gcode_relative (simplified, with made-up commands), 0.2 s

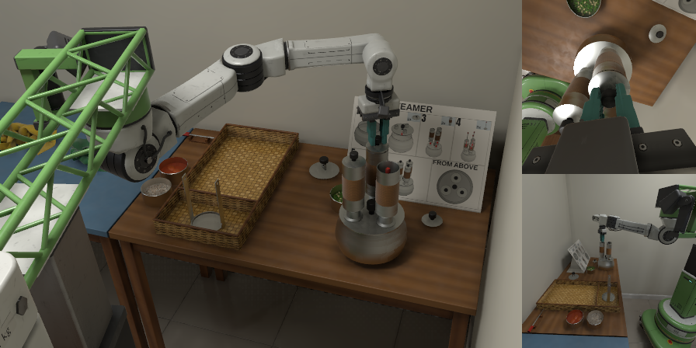R 657 -540 338, 0 0 -100, 29 -96 0, 20. Base. Camera -739 -492 1249, 80 15 -59, 13 -99 -8

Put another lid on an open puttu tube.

G91 G1 X0.2 Y-0.3 Z-3.6 A0.0 B0.0 C0.0 S1.4
